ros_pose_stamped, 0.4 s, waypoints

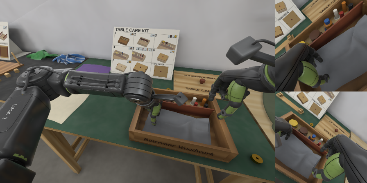R 376 -141 185, -1 10 -100, 100 9 -1, 34, tips 15 14 124, 15 80 126, 6 44 74, -10 41 66, -21 39 60. L 415 14 40, -10 -11 -99, -98 18 8, 22, tips 15 -21 125, 15 -73 125, 6 -43 74, -10 -40 66, -21 -39 60. Base. Camera 105 19 417, 76 18 -63, 22 -97 0
right_pose: {position: {x: 0.3762, y: -0.1408, z: 0.1848}, orientation: {x: -0.673, y: -0.738, z: -0.031, w: 0.038}}
right_gripper: {position: 0.0335}
right_thumb: {thumb_x: 0.0150, thumb_y: 0.0135, thumb_z: 0.1241}
right_index: {index_x: 0.0151, index_y: 0.0804, index_z: 0.1259}
right_middle: {middle_x: 0.0060, middle_y: 0.0438, middle_z: 0.0743}
right_ring: {ring_x: -0.0098, ring_y: 0.0407, ring_z: 0.0659}
right_little: {little_x: -0.0214, little_y: 0.0389, little_z: 0.0595}
left_pose: {position: {x: 0.4152, y: 0.0145, z: 0.0404}, orientation: {x: 0.639, y: -0.765, z: 0.011, w: 0.073}}
left_gripper: {position: 0.0221}
left_thumb: {thumb_x: 0.0151, thumb_y: -0.0210, thumb_z: 0.1245}
left_index: {index_x: 0.0150, index_y: -0.0731, index_z: 0.1253}
left_middle: {middle_x: 0.0057, middle_y: -0.0431, middle_z: 0.0742}
left_ring: {ring_x: -0.0097, ring_y: -0.0404, ring_z: 0.0661}
left_little: {little_x: -0.0214, little_y: -0.0390, little_z: 0.0597}
base: {forward: 0.0000, left: 0.0000, turn_left: 0.000}

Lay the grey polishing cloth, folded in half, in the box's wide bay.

right_pose: {position: {x: 0.3762, y: -0.1409, z: 0.1849}, orientation: {x: -0.670, y: -0.740, z: -0.032, w: 0.041}}
right_gripper: {position: 0.0336}
right_thumb: {thumb_x: 0.0151, thumb_y: 0.0130, thumb_z: 0.1249}
right_index: {index_x: 0.0152, index_y: 0.0804, index_z: 0.1258}
right_middle: {middle_x: 0.0059, middle_y: 0.0438, middle_z: 0.0745}
right_ring: {ring_x: -0.0100, ring_y: 0.0408, ring_z: 0.0653}
right_little: {little_x: -0.0208, little_y: 0.0390, little_z: 0.0596}
left_pose: {position: {x: 0.4132, y: 0.0140, z: 0.0404}, orientation: {x: 0.636, y: -0.770, z: 0.026, w: 0.050}}
left_gripper: {position: 0.0427}
left_thumb: {thumb_x: 0.0151, thumb_y: -0.0069, thumb_z: 0.1244}
left_index: {index_x: 0.0150, index_y: -0.0862, index_z: 0.1252}
left_middle: {middle_x: 0.0056, middle_y: -0.0432, middle_z: 0.0744}
left_ring: {ring_x: -0.0097, ring_y: -0.0406, ring_z: 0.0655}
left_little: {little_x: -0.0208, little_y: -0.0391, little_z: 0.0596}
base: {forward: -0.0006, left: 0.0000, turn_left: 0.000}
